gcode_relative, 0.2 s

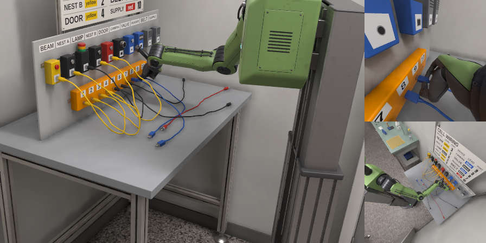R 504 -635 73, 49 -16 -86, -27 -96 3, 4, tips 18 33 107, 18 60 108, 7 45 62, -10 43 56. Base. Camera 200 1167 676, 6 -92 -40, -99 -9 6

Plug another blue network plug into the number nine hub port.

G91 G1 X0.0 Y-0.2 Z0.4 A0.0 B0.0 C0.0 S9.1
M100 (thumb) -0.1 -3.3 0.9
M100 (index) -1.0 2.3 0.1
